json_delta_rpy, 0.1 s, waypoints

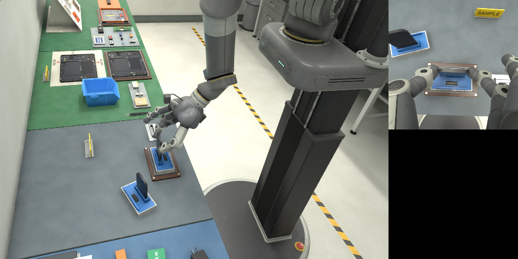R 478 39 104, 60 3 -80, 6 -100 0, 50, tips 0 -38 175, 30 95 176, 0 35 178, -30 103 174. Base. Camera 614 763 771, -24 -73 -64, -97 23 10

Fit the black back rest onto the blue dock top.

{"arm": {"position": {"x": 0.1, "y": 0.1, "z": -1.1}, "rotation": {"roll": 0.3, "pitch": 0.5, "yaw": 0.0}, "grip": 0.24, "thumb": {"thumb_x": 0.0, "thumb_y": 15.6, "thumb_z": -3.8}, "index": {"index_x": 0.0, "index_y": 0.1, "index_z": -0.1}, "middle": {"middle_x": 0.0, "middle_y": -23.3, "middle_z": -6.6}, "ring": {"ring_x": 0.0, "ring_y": 5.4, "ring_z": -3.7}}, "base": {"forward": -0.5, "left": 0.0, "turn_left": 0.0}}
